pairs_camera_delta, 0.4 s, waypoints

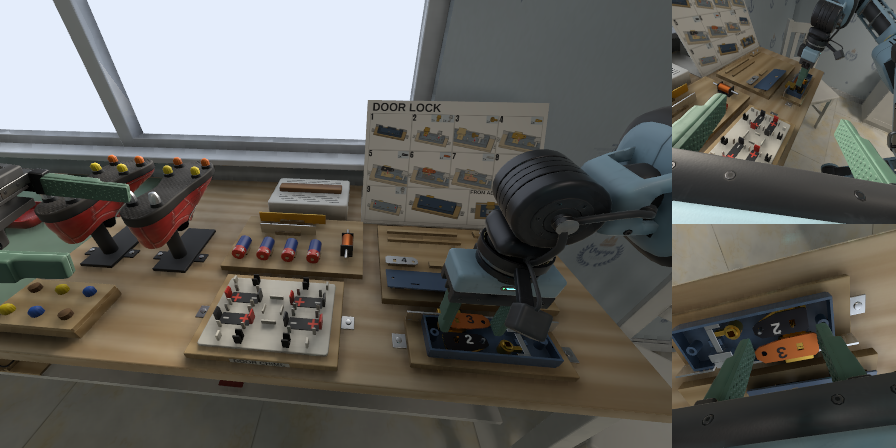R 191 140 370, 0 79 61, -100 -5 6, 63. L -238 -2 254, 94 8 33, 23 57 -79, 110. Base. Camera 398, 0 -81 -59

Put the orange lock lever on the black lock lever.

R: position x=+3 y=+18 z=-1 rotation rx=-2.0 ry=+0.3 rz=+0.1 grip=-10 | L: position x=+0 y=+0 z=+0 | base forward=+0 left=+0 turn_left=+0.0
